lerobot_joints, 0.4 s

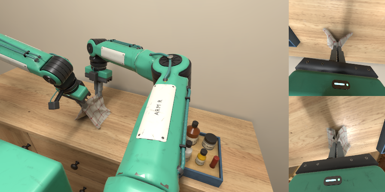R joints 100 0 -100 66 112 -87 -110, 610 106 113, -15 2 -99, -9 -100 -1, 4. L joints 111 37 -109 127 77 -73 86, 510 115 115, 37 -3 -93, 10 100 0, 4. Torso joints 527. Base. Camera 71 -267 561, 78 22 -58, 32 -95 7
{"right_j1.pos": 99.9, "right_j2.pos": -0.3, "right_j3.pos": -100.5, "right_j4.pos": 66.4, "right_j5.pos": 111.7, "right_j6.pos": -86.8, "right_j7.pos": -110.2, "right_grip.pos": 4, "left_j1.pos": 111.0, "left_j2.pos": 37.1, "left_j3.pos": -109.1, "left_j4.pos": 126.7, "left_j5.pos": 77.1, "left_j6.pos": -73.1, "left_j7.pos": 86.3, "left_grip.pos": 3, "t1.pos": 527.0, "forward.pos": 0.0, "left.pos": 0.0, "turn_left.pos": 0.0}

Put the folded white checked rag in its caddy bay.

{"right_j1.pos": 104.7, "right_j2.pos": 11.9, "right_j3.pos": -99.4, "right_j4.pos": 82.0, "right_j5.pos": 111.8, "right_j6.pos": -88.2, "right_j7.pos": -110.4, "right_grip.pos": 0, "left_j1.pos": 114.0, "left_j2.pos": 23.2, "left_j3.pos": -103.3, "left_j4.pos": 123.7, "left_j5.pos": 82.8, "left_j6.pos": -78.2, "left_j7.pos": 99.5, "left_grip.pos": 5, "t1.pos": 527.3, "forward.pos": 0.0, "left.pos": 0.0, "turn_left.pos": 0.0}
